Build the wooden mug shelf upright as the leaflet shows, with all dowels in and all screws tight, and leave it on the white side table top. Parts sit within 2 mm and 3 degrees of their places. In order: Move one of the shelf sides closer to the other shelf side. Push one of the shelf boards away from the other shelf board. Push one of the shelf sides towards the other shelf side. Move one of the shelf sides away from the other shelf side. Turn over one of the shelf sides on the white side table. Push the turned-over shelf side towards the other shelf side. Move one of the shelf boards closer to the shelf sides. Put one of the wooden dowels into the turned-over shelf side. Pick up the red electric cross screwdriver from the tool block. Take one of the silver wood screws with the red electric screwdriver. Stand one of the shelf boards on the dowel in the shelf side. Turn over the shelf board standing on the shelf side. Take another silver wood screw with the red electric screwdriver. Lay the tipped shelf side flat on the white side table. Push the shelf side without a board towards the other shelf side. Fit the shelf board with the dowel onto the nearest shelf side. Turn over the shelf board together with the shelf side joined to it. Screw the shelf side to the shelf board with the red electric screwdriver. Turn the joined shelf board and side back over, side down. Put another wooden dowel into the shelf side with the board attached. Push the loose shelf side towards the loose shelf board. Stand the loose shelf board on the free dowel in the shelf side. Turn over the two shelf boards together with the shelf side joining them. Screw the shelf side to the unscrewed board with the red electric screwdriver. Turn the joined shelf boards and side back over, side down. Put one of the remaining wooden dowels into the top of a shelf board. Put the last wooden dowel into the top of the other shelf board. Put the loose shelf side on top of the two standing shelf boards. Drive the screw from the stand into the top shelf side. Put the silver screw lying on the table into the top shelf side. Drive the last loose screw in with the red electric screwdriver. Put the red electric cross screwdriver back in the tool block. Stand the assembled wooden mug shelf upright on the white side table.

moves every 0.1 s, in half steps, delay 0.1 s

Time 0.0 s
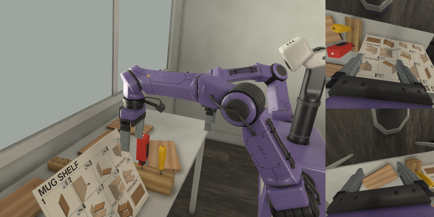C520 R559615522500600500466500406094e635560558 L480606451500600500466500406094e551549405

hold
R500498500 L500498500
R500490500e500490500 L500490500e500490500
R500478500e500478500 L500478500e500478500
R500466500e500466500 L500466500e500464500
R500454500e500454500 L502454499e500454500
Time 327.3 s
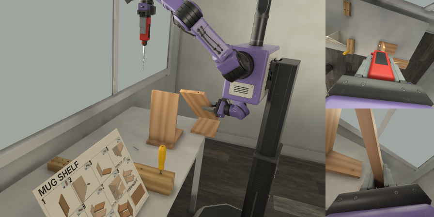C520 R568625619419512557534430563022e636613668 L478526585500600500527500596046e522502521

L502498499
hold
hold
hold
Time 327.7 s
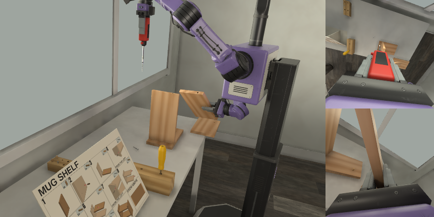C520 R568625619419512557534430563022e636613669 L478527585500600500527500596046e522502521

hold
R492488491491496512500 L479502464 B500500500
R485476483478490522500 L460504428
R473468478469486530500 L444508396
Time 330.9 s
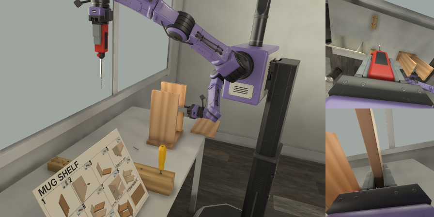C520 R528631622405499533533500595022e598591675 L440534520500600500527500596046e516512515

hold
hold
hold
hold
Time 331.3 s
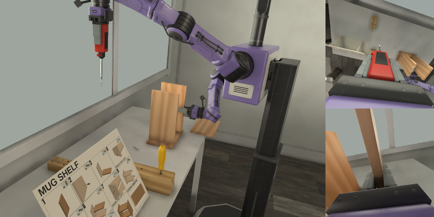C520 R528632622405499533533500595022e598591675 L440534520500600500527500596046e516512515

R499514503
R501520502
R501524502
R502528503
R500528504 L498500501
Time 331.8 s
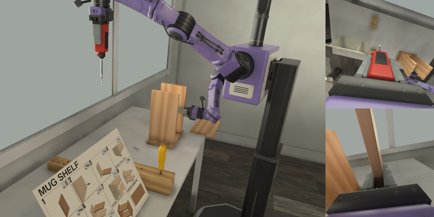C520 R528633622405499532532500595022e598592675 L440534520500600500527500596046e516512515

R500528504
R500526504
hold
hold
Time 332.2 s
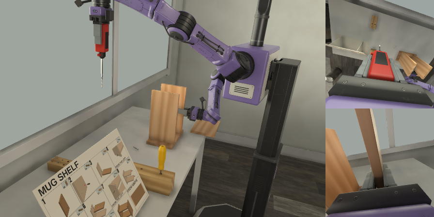C520 R528634622405498532532500595022e598592674 L440534520500600500527500596046e516512514

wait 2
R502522503
R501510502
R501500502501500502500
R501496502
hold
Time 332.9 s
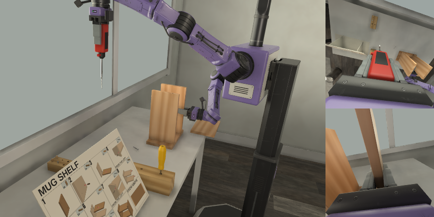C520 R528634622405498532532500595022e598592674 L440534520500600500527500596046e516512514

hold
hold
hold
hold
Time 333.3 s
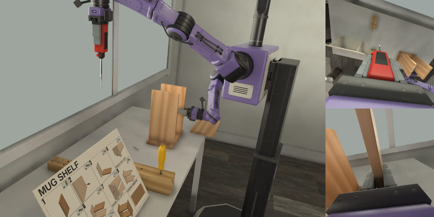C520 R528634622405498532532500595022e598592674 L439534520500600500527500596046e516512514

R502498499500500500514
R500498500500500500512
R489500504
R476502510501500497500
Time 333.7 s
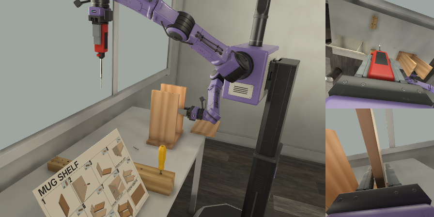C520 R528633622405498532532500595034e598592674 L439534520500600500527500596046e516512514

R464502514
R462502515
R472502512499500498500
hold
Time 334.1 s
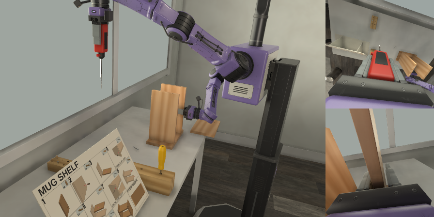C520 R523634624405499532532500595034e596590674 L439534520500600500527500596046e516512514

hold
hold
hold
hold
R501500502500500500466
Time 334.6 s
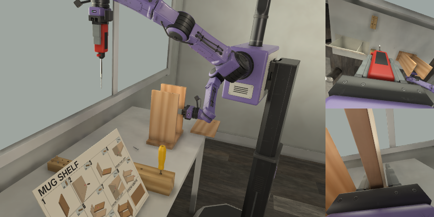C520 R521634624405499532532500595034e595589674 L439534520500600500527500596046e516512514

hold
hold
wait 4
R495484491506500494500
R486468480515500489500
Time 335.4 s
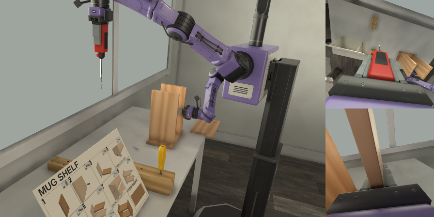C520 R521634624405499532532500595022e595589674 L439534520500600500527500596046e516512514

R474446464524500481500e479482492
R463432450531500477500
R455426439536500474500
R448426431539500472500
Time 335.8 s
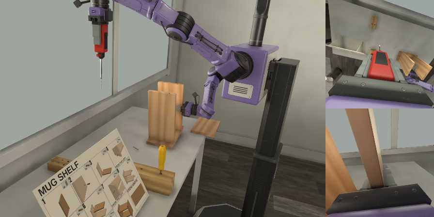C520 R518628620406504533532488594022e592587673 L439534521500600500527500596046e516512514

R445430426539500472500
R443436427539498472500
R453436440539494472500
R467434456538490473500
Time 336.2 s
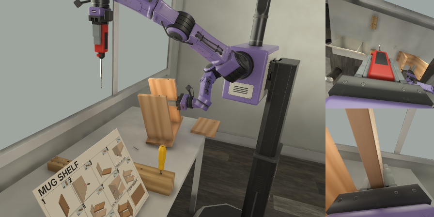C520 R509617609407513535528463588022e584582665 L439534520500600500527500596046e516512514

R486432480540484474500
R499430498537482476500e492450526
R506436510534480480500
R508448518532480484500
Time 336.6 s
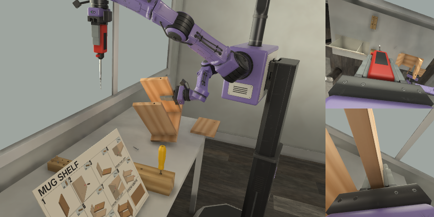C520 R505608604408522532513439578022e579574664 L439535520501600500527500596046e516512514

R509464523535480484500
R509478527537480483500
R510492533538480485500
R512502537539480484500
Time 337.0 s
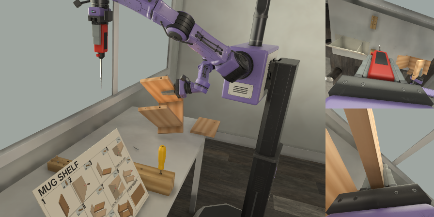C520 R506602607407527527497423564022e580567670 L439534520501600500527500596046e516512514

R514510540539480484500
R516516544541482483500
R516520546542482485500
R517526548543482486500
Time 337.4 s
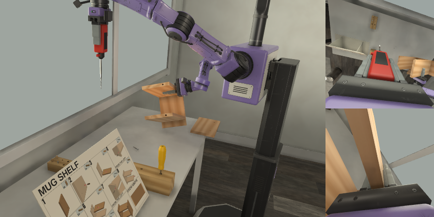C520 R507604613407530522482412544022e583562677 L439534521501600500527500596046e516512514

R515526549544482488500
R518526550544482488500e525480531
R517522553545482490500e523476528
R517520553548482491500e522472526
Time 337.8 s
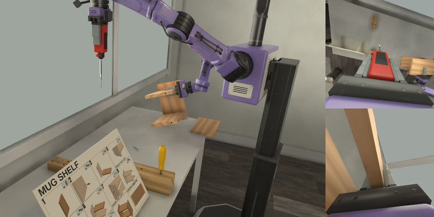C520 R509609621407532519472406520022e587558682 L439534521501600500527500596046e516512514

R517512553549482492500e520466523
R517506553549482492500
R516500551550482494500
R518494550548482495500
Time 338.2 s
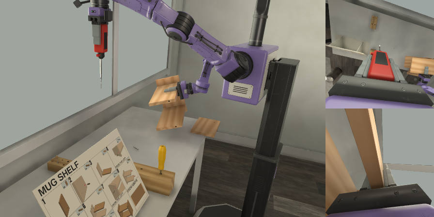C520 R511613629407532516467406493022e592554687 L439534521501600500527500596046e516512514

R516488546549482497500
R514484547550482498500
R514482543551482500500
R513482541552482502500
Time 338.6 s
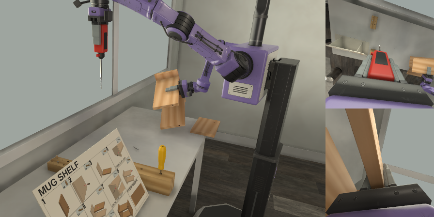C520 R513613637406530513467411467022e596548691 L439534521501600500527500596046e516512514

R512486537553482504500
R510490533554482505500
R509502527552482506500e502484499
R509512523552482506500e499496498
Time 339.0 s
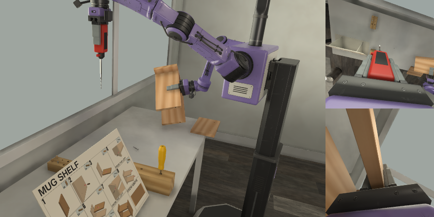C520 R514612643404526510473423442022e599542693 L439534521501600500527500596046e516512514

R508526518552482509500e489510493
R507536512553482511500e477518485
R509546495553484511500e465532476
R511550475553486511500
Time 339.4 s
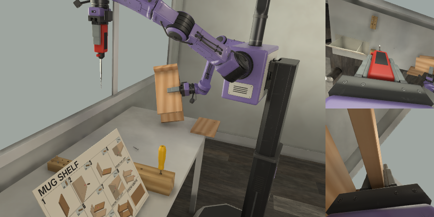C520 R515616647402520506483439423023e598543692 L439534521501600500527500596046e516512514

R517548450554492513500
R522552434555496511500
R524560426554498510500
R521562425553500508500
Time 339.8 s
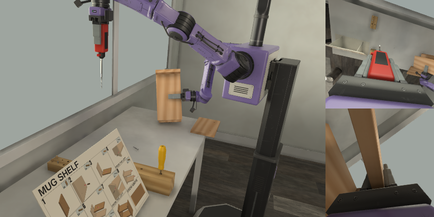C520 R517623641401511505491461408023e591551687 L440534520500600500527500596046e516512514

R520560431549500508500
R519558438543500507500
R516550449535500505500
R513542462527500503500
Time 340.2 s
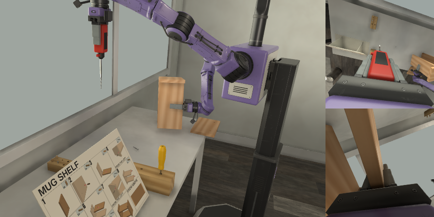C520 R520633629400502507493488401022e583564675 L439534520501600500527500596046e516512514

R507526477517500502500
R506514490
R503504498
hold
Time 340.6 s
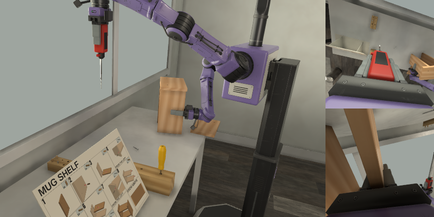C520 R521638624400499507493500400022e581571669 L439534520500600500527500596046e516512514

hold
hold
R503500501499496498500
R503500498499490498500
R502500496499486498500e504492511
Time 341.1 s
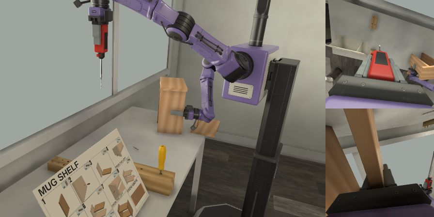C520 R521638624400499506494500400022e581571669 L439534520500600500527500596046e516512514

R502500496499484498500
R502500496
hold
hold
